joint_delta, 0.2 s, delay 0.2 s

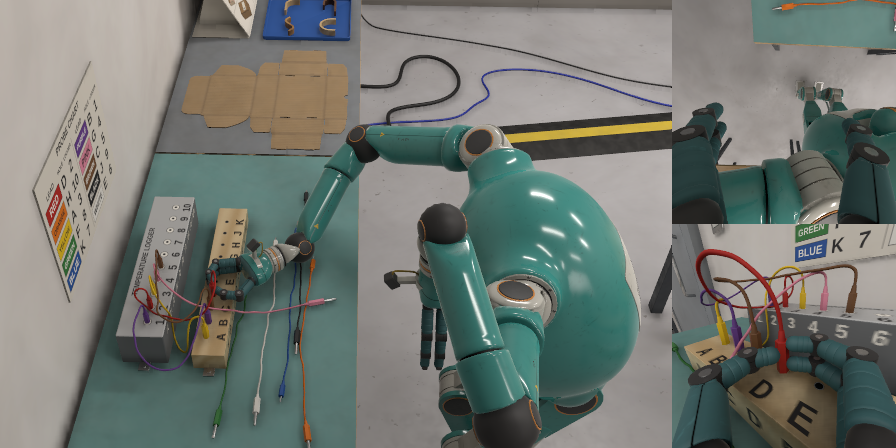R joints 83 50 -87 89 -61 -37 -131, 675 -33 68, 80 60 1, 60 -80 2, 5, tips 0 -13 129, 12 10 130, -12 10 130. L joints 115 106 -32 132 -33 115 -17, 222 290 350, 0 0 -100, 0 -100 0, 126, tips 0 75 145, 12 -74 147, -12 -74 147. Torso joints 413. Base. Camera 348 1209 1449, 3 -73 -69, -100 -4 0

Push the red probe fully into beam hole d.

R504503499507514505490501t500498500i500501500m500501500 L501500501498500502500500 B500500500
